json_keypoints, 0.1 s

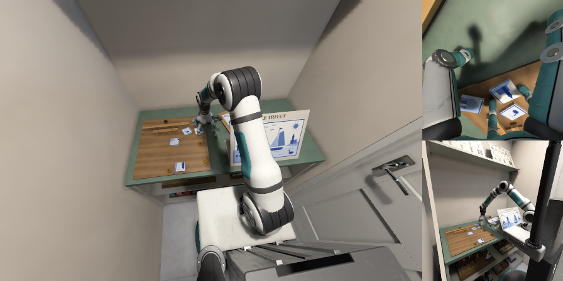R 626 133 27, 0 0 -100, -20 98 0, 115, tips 0 -65 147, 113 -37 129, 39 53 147, -38 53 147, -113 -37 129. Base. Head -8 56. Camera 14 178 778, 55 -8 -83, -13 -99 0
{"arm": {"points": [626.0, 132.8, 146.7, 639.6, 66.9, 26.8, 612.3, 198.6, 26.7], "thumb": [0.0, -65.0, 146.8], "index": [112.5, -36.6, 128.8], "middle": [38.7, 52.7, 146.6], "ring": [-38.4, 53.0, 146.9], "little": [-112.7, -36.7, 129.3]}, "base": [0.0, 0.0, 0.000], "head": [-0.135, 0.977]}

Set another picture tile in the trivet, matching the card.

{"arm": {"points": [626.5, 132.9, 142.6, 639.0, 73.6, 22.8, 614.4, 191.7, 22.5], "thumb": [0.0, -57.0, 146.8], "index": [112.6, -36.6, 128.7], "middle": [33.7, 45.7, 146.6], "ring": [-33.4, 46.0, 146.9], "little": [-112.9, -36.9, 129.1]}, "base": [-0.1, 0.0, 0.000], "head": [-0.136, 0.977]}
